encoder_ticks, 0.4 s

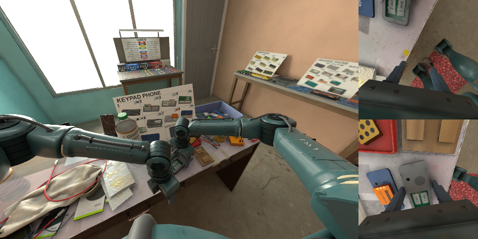R joints 74 32 -93 94 76 -79 -56, 462 -118 20, 0 1 -100, -87 -49 -1, 68. L joints 91 10 -108 111 84 -73 40, 319 -18 62, 0 0 -100, -88 -48 0, 64. Torso joints 326. Base. Head -14 36. Camera 114 -21 530, 78 -20 -59, -24 -97 0
2893,2411,990,3116,2912,1147,1412,68,3079,2166,821,3314,3005,1213,2505,64,326,0,0,2048,1888,2458

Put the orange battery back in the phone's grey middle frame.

2900,2414,996,3124,2918,1137,1414,68,3078,2166,820,3314,3005,1214,2506,64,327,0,0,2048,1887,2458
